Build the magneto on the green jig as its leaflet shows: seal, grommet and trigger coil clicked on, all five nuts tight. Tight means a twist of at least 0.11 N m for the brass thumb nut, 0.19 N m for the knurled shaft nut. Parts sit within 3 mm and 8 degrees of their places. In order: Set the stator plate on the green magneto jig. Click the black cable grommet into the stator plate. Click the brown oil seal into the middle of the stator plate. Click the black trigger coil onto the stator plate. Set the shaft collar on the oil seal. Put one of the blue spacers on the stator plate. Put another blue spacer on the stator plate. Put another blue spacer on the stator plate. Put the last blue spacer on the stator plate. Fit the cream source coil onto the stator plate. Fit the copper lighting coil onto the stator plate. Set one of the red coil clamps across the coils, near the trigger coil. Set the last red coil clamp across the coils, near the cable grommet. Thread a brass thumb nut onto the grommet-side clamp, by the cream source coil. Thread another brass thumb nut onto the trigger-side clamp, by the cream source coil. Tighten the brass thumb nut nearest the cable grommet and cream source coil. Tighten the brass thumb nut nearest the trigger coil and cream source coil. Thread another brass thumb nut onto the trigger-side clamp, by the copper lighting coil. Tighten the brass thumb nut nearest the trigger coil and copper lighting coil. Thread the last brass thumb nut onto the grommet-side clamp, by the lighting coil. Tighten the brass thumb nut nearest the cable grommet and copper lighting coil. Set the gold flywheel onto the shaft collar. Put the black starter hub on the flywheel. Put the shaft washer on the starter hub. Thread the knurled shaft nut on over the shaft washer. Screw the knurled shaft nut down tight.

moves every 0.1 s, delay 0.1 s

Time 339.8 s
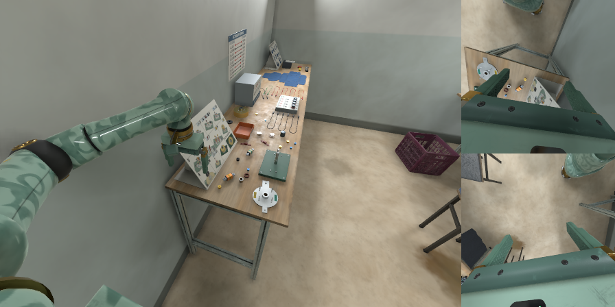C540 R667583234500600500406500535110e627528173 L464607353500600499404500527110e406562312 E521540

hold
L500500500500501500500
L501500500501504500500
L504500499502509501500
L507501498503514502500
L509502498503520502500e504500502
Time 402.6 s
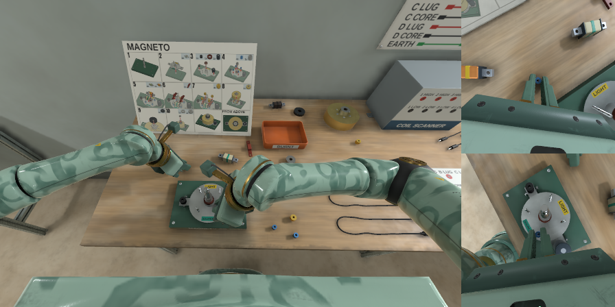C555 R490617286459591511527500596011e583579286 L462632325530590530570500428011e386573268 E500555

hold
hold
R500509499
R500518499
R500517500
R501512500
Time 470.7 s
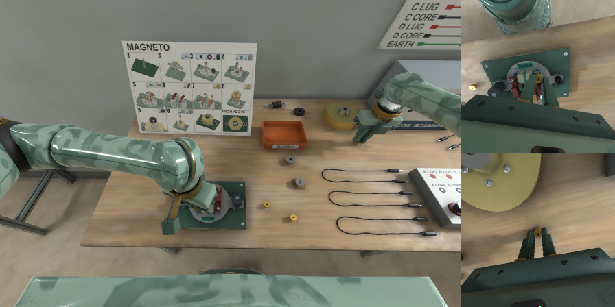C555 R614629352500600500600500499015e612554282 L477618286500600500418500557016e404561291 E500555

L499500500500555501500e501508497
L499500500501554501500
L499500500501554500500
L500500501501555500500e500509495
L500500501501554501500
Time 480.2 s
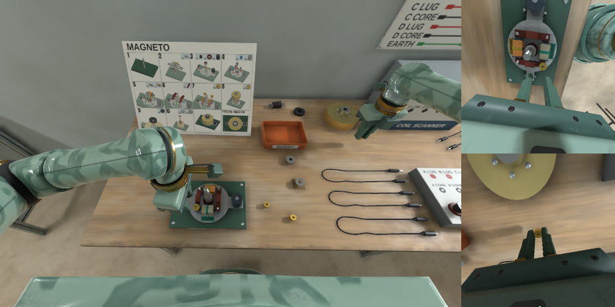C555 R607618348501600501599499516015e618548278 L468611289503600500496500400024e396572280 E500555

R457484477499476501500 L460490511500467495500e459486471
R454490475499474501500 L456491512501465495500
R452493475499476501500 L453492512502466496500
R452495475499478500500 L450493514502467496500
R452497474499479500500 L449493514503467496500
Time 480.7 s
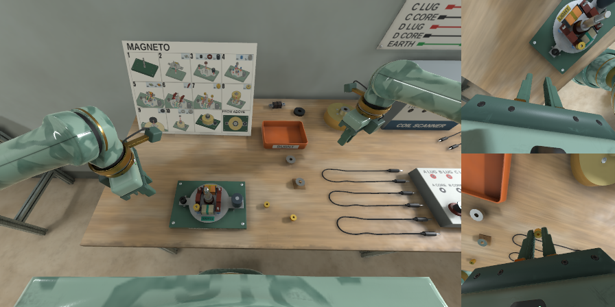C555 R582613335501600501581499558015e621546274 L443606296510599507558500419024e373562259 E500555

R452498474499479501500 L449493514503467497500
R451498474499479501500 L450494514504466498500
R452498474499479500500e488500514 L454495513505465498500
R452498474499479500500 L459496511505465498500
R452497475499480501500 L463499510505466498500
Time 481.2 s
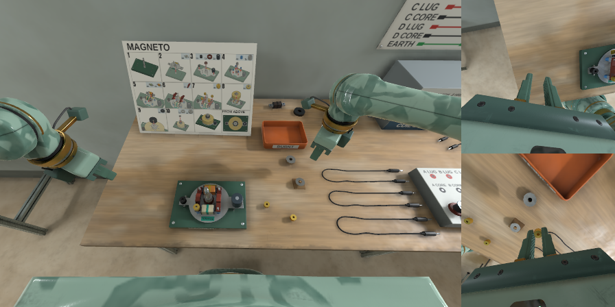C555 R556611321501600500552499585015e616547280 L417603303506598521596500472024e363545240 E500555

R452497475499480501500 L465504510504474499500
R452497475500480501500 L468508509503484500500
R451498475500479500500 L480506505502492501500
R452498475500479500500 L494502501
R453497475500480501500 L500500500500500500500
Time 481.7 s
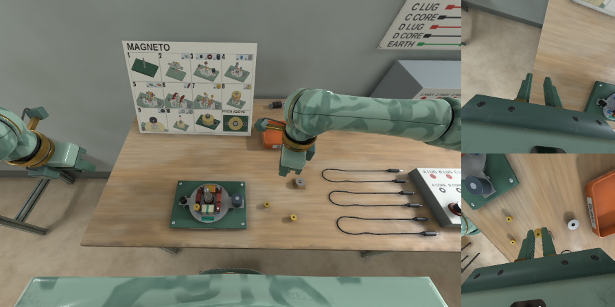C555 R530610307501600500515500599015e600550292 L404606307499597526600500501024e361539235 E500555

R453497474500480501500
R453498475499479500500
R453498475499476500500
R454499476500474501500
R457502476500473501500
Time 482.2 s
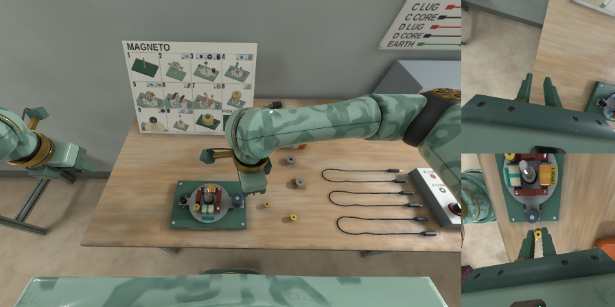C555 R504609293501600500471500596015e576552301 L404606307500597526600500501024e361539235 E500555

R462507479500480501500
R468511483500489501500
R482508490500495501500
R494503497
hold
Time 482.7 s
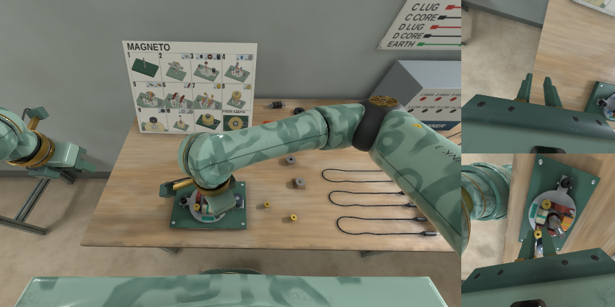C555 R490613286500600500451500587015e561556302 L404606307500597526600500501024e361539236 E500555

R501500500500500500500
hold
R501502499
R502506498
R501508499
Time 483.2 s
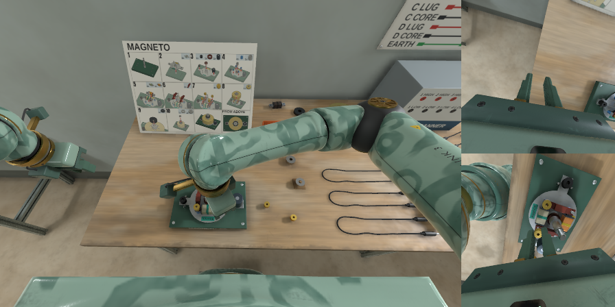C555 R490614285500600500451500587015e561558301 L404606307500597526600500501024e361539236 E500555

R500507500
R500504499
hold
hold
R500502499
R500503499500504500500
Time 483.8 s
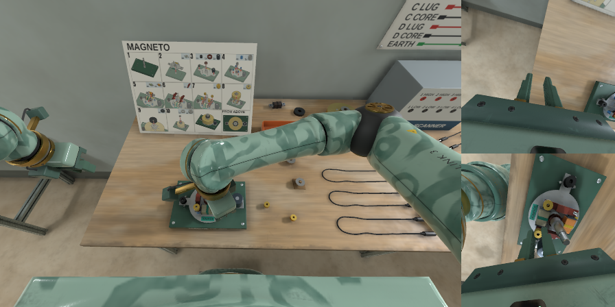C555 R490617285500600500451500587015e561559301 L404606307500597526600500501024e361539235 E500555

R500502499500524500500
R500501499500545500500
R500501499500554500500
R500501499500556500500e499492502
R500501499500556500500
